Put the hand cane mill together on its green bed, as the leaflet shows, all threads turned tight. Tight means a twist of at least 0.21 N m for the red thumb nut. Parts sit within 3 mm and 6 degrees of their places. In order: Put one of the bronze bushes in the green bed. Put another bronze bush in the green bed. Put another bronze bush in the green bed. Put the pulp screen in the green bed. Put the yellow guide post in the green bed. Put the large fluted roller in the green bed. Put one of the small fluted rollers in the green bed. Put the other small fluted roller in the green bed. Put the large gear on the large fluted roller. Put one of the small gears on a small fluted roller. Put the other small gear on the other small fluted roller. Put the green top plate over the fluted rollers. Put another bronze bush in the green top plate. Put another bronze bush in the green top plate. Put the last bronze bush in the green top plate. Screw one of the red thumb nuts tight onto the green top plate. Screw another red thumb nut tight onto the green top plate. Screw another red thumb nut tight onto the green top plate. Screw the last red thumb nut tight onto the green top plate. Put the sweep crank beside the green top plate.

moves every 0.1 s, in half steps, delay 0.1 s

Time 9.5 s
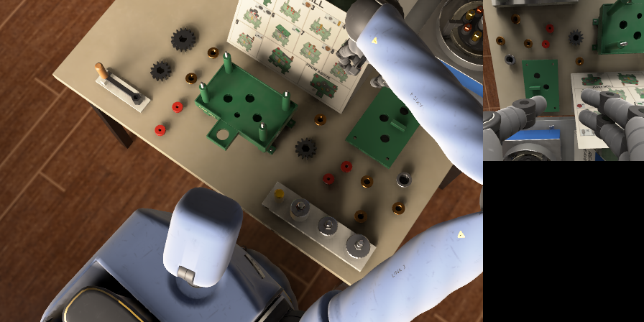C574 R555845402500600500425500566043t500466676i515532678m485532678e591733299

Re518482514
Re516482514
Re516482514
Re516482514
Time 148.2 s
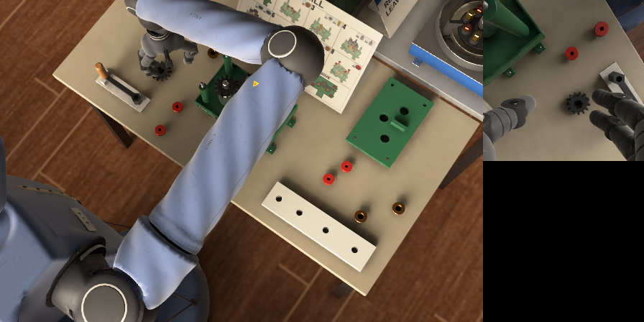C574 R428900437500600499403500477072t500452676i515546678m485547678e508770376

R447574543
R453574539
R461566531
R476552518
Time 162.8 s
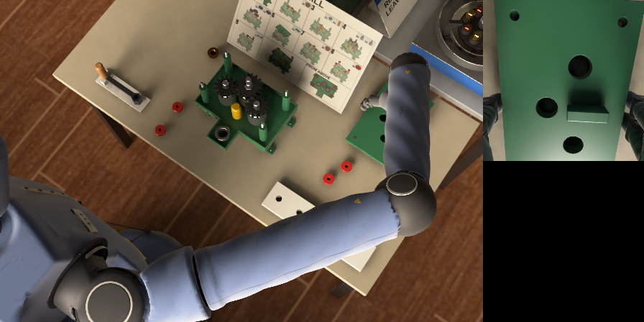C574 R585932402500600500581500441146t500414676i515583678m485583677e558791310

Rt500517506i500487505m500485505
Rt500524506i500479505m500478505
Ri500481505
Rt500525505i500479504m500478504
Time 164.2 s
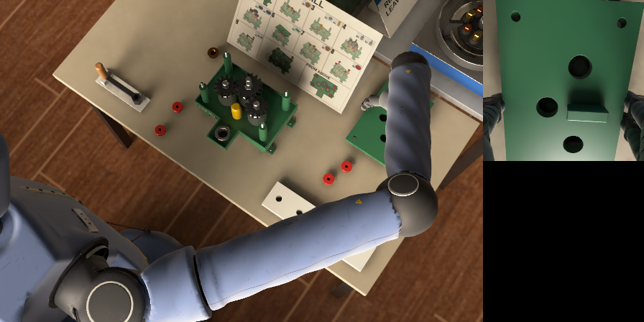C574 R585929402500600500581500441145t500415678i515583679m485583679e558788309

R486410500e500456492
R474404498e500452488
R470402497e500456486
R468408495500504500500e500460486
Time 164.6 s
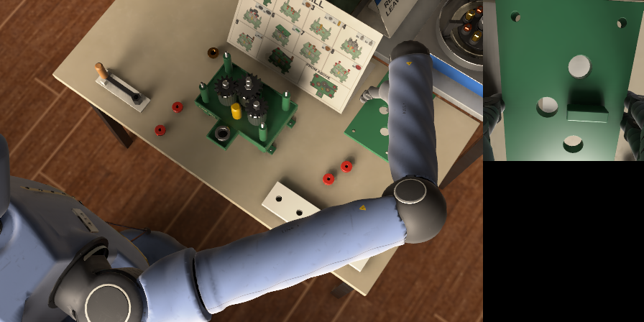C574 R581913402500600500580500441145t500415678i515583679m485583679e559780305

R468408497500512500500e498460488
R468408495498520502500e498466488
R466408495498530502500e498470488
R466408497500536500500e498470488
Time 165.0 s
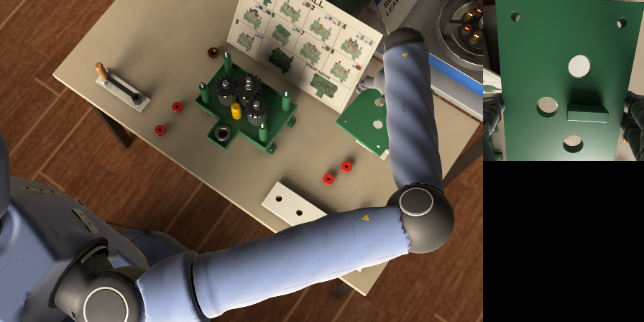C574 R574893401500600500571500429145t500415678i515583679m485583678e559769298

R466410495500536500500e496468490
R464408497500536500500e496472492
R460410497498538500500e494468496
R450418499498538502500e486448504
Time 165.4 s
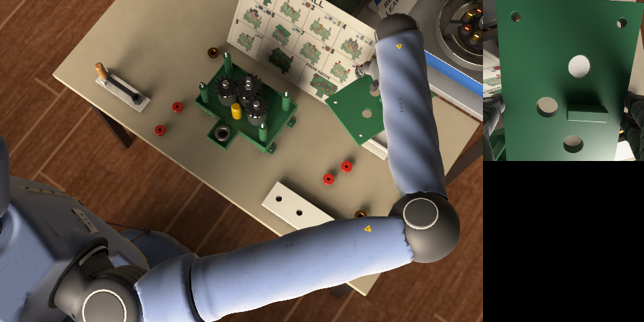C574 R567876400501600500548500412145t500415678i515583679m485583679e559762294

R438428503500538502500e484448510
R428438507500536500500e484452512
R420456509498536500500e484460520
R414474511498536502500e488480524
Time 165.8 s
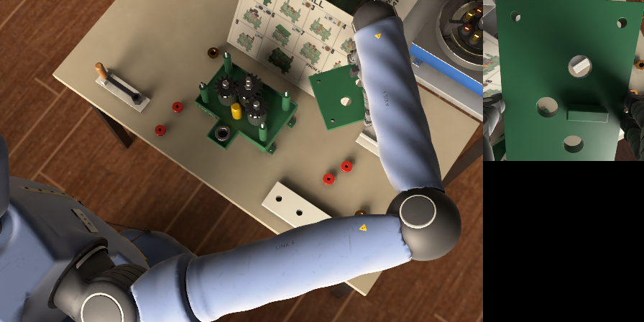C574 R555865401501600501525500403145t500415678i515583679m485583679e556753294

R412490513500536502500e492498526
R412498513500536500500e496508528
R412502513500536500500e495512532
R410502512500536502500e491506536
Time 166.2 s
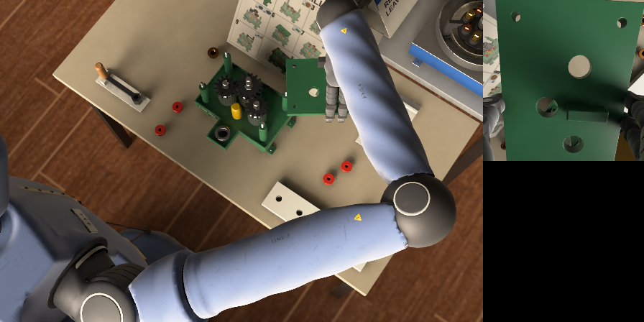C574 R536865403501600500497500400145t500415678i515583679m485583679e554750299

R410500514500536502500e481484540
R412500513500536500500e479482544
R412500513500536500500e483496542
R412502513500536502500e487510542
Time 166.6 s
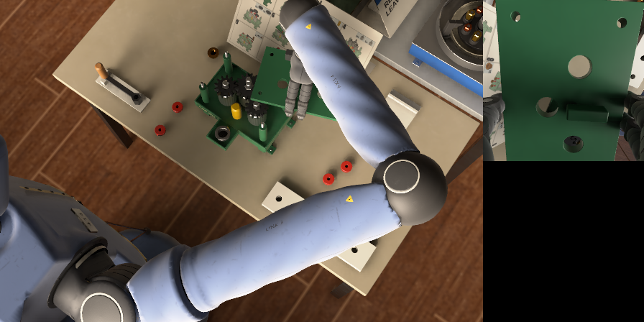C574 R515868406501600500465500406145t500415678i515583679m485583679e550748310

R412502513500536502500e487514544
R414502513500532500500e485512548
R412504513500524500500e483512550
R414506513500516500500e481512550
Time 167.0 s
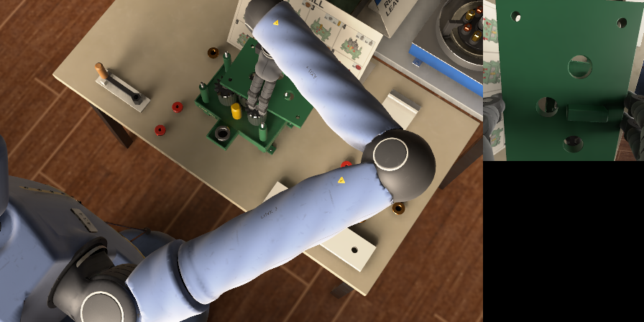C574 R499870409501600500445500416145t500415678i515583679m485583679e548750317

R418510511e481514548
R430512509e481514544
R452516505e489516530
R474518502e496518518
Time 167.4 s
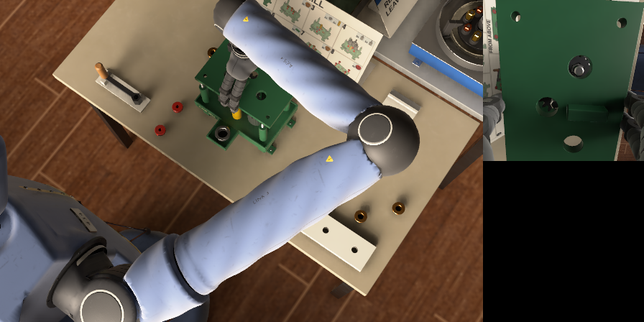C574 R483875412501600500441500419145t500415678i515583679m485583678e543752329

R488508500500500502500e500512506
R496496500e502504498
Re502500496
hold
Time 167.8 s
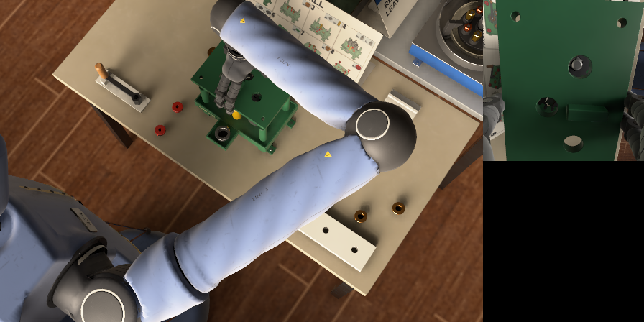C574 R481878412500600500441500419145t500415678i515583679m485583679e542754331

R496492500
R494502498
R494512498502500498500
R496512498
R496506498
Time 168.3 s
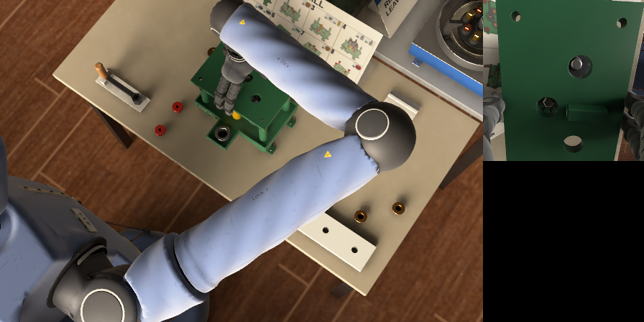C574 R481881412501600501441501419145t500415678i515583679m485583679e543756332

R496502498
R498502500
R498500500
R498498500
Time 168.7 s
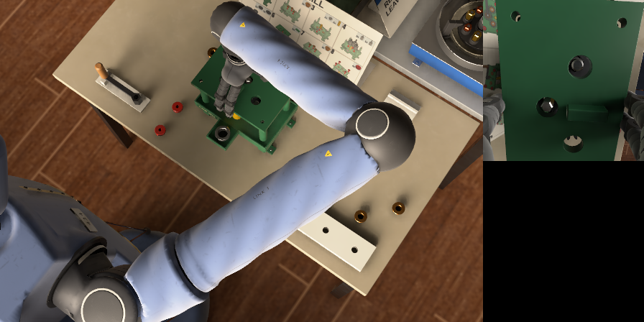C574 R481883412501600501441501419145t500415678i515583679m485583679e543757332

hold
hold
R496490498
hold
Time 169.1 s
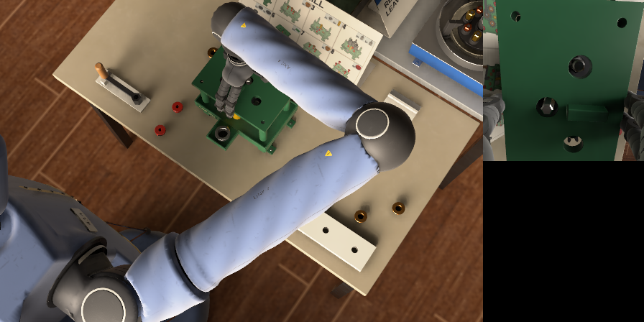C574 R481884412501600501441501419145t500415678i515583679m485583679e543758332

R496492500
R496498500
R496504500
R498510498e498510506
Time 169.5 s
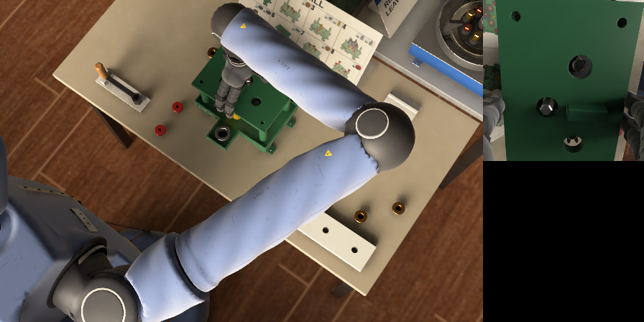C574 R481885412501600501441501419145t500415678i515583679m485583679e543759333

R498510498e498510506
R496508500e500512504
R496504500e500512504
R498500498e500510502
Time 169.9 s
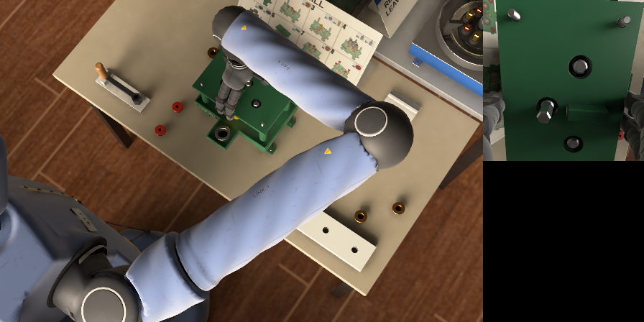C574 R481889412501600500441501419145t500415678i515583679m485583679e543761334

R498494498e500500498
hold
hold
R498498500t500519504i500486503m500483504
Rt500506502i500495502m500494502
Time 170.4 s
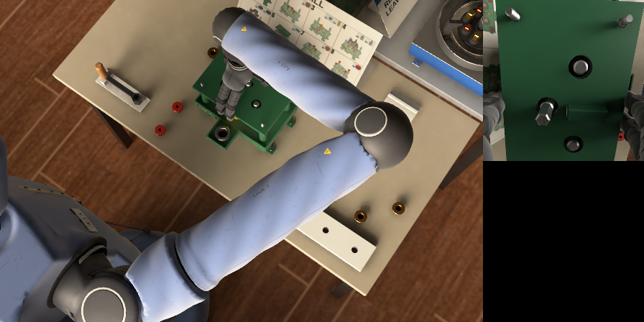C574 R481890412501600501441501419145t500415678i515583679m485583678e543761334

Rt500499500i500501500m500501500
Rt500498500i500502500m500502500
Rt500497500i500502500m500503500
Rt500497501i500502501m500503501
R496498498
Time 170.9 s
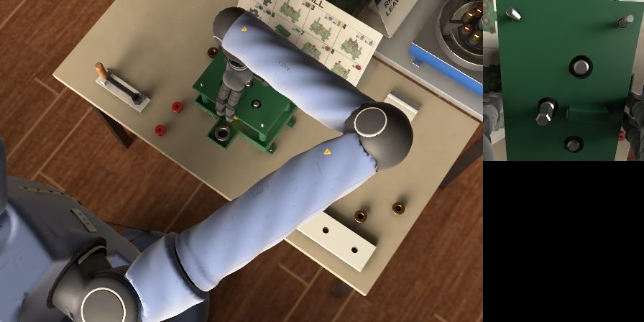C574 R481890412501600501441501419152t500411678i515587679m485588678e543761334

Rt500499500i500501500m500502500
Rt500499499i500501499
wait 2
Ri500502500m500501500
R498496500t500499500
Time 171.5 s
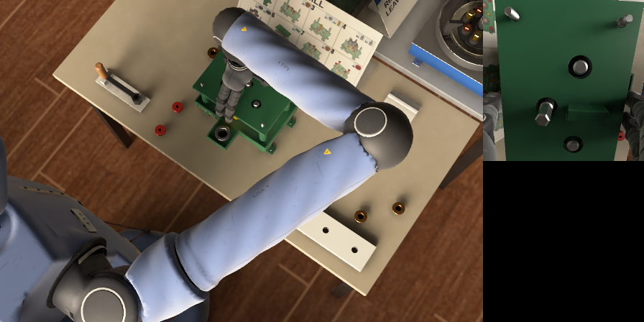C574 R481890411501600501441501419152t500409677i515589678m485590678e543761334

R498486500i500501500
R498474500
R496464500498500500500
R496460500498500502500
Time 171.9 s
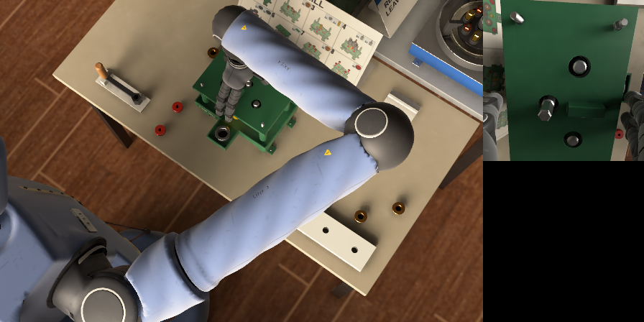C574 R481886411501600500441501419152t500408677i515590678m485591678e543759333

R496472500
hold
R498498500
hold
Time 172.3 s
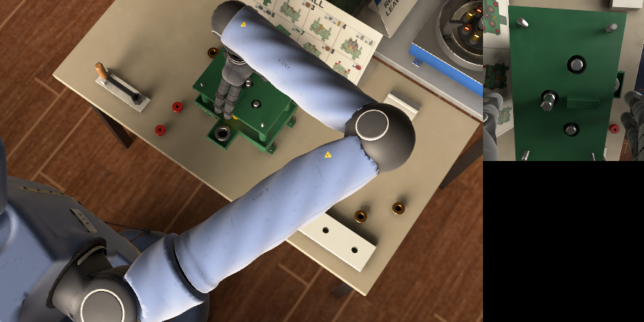C574 R481882411500600500441500419152t500408677i515590678m485591678e543757332

R494496502t500504500i500496500m500496500
R478488510t500512500i500488500m500488500
R462480519
R441474535t500509499i500490499m500490499e467486545
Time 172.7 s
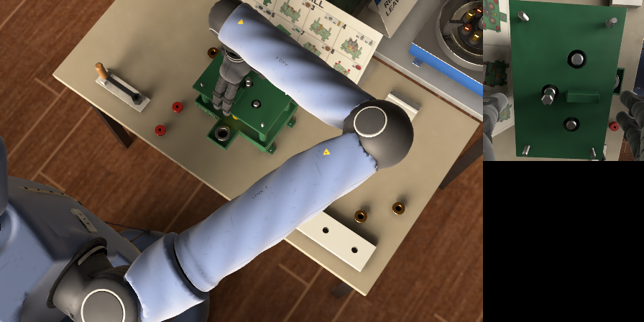C574 R478881413500600500441500419142t500416678i515581679m485581679e542757333

R427470549t500507499i500490499m500490499e453482561
R423472561t500507499i500490499m500489499e447488569
R425480567t500507500i500489500m500488500e443496571
R429490573500494500500t500507500i500488500m500488500
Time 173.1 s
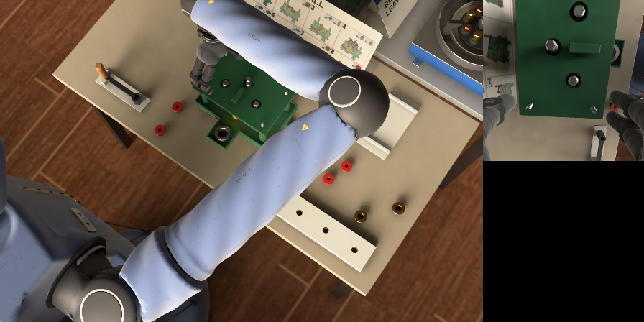C574 R464876424500600500441500419119t500426676i515568678m485568678e532753346

R433500577502488500500t500507500i500487500m500487500
R443514581502480500500t500508500i500488500m500488500
R453530581502474500500t500509500i500488500m500488500
R469550573502472500500t500509500i500488500m500488500e445530559
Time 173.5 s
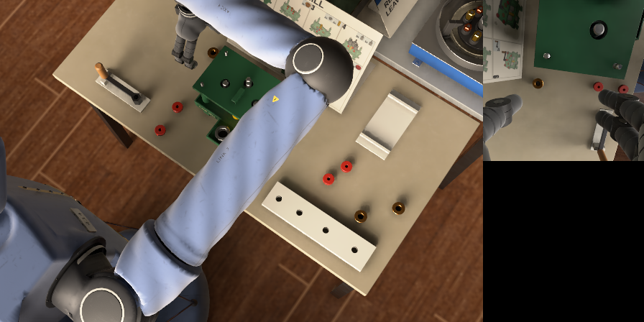C574 R450879444500600499453499412092t500437677i515552678m485551678e515756366

R485568564502472500500t500509500i500488500m500488500
R501582550502472500500t500510500i500488500m500488500
R515588540504472500500t500510500i500488500m500489500
R523592532504472500500t500512500i500495500m500495500
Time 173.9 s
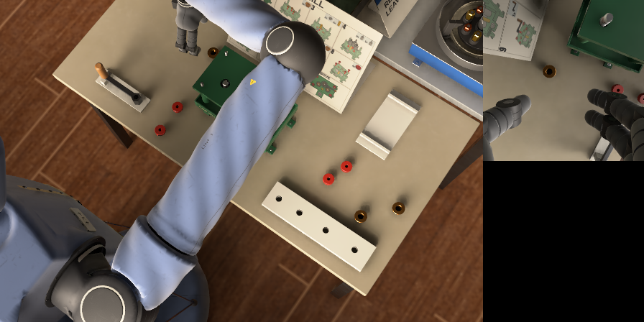C574 R449896456500600499473499404065t500449677i515537678m485537678e507765375

R526594526504474500500t500512500i500495500m500496500e488556522
R522592522504478500500t500512500
R520584520502484498500t500502500m500497500
R514568512502492498500t500508498i500492498m500492498
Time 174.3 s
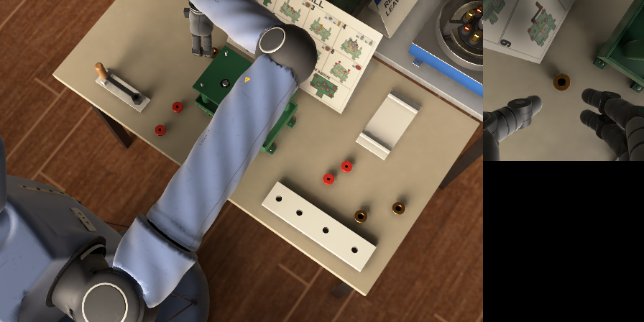C574 R454913461500600499488499401049t500462677i515533678m485533678e504774379

R506548504t500502500i500499500m500499500
R504524500t500509498i500495499m500496499
Rt500501501i500504501m500503501
Rm500503501
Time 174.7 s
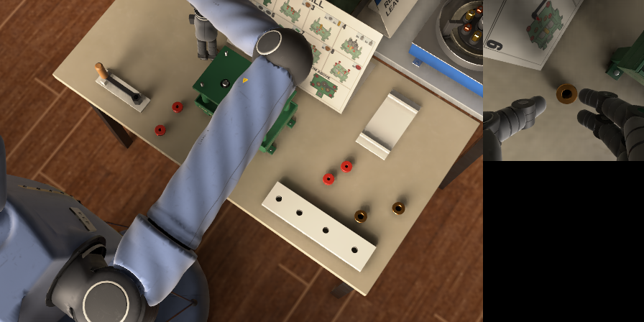C574 R455922462500600500490500401039t500467675i515528677m485529677e503781381

hold
R498500498
R498516496
R496534494
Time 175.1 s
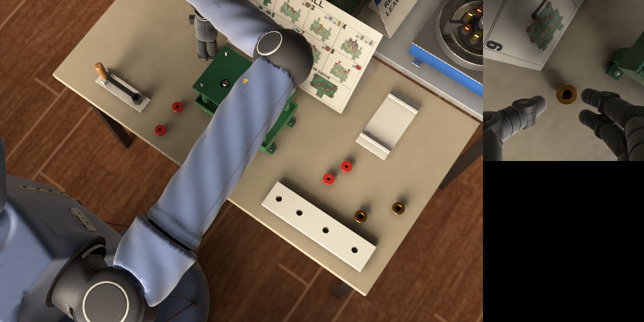C574 R455924462500600500490500401044t500466677i515532678m485532678e503783380

R496542494
R498540494
R498530496
R498518498
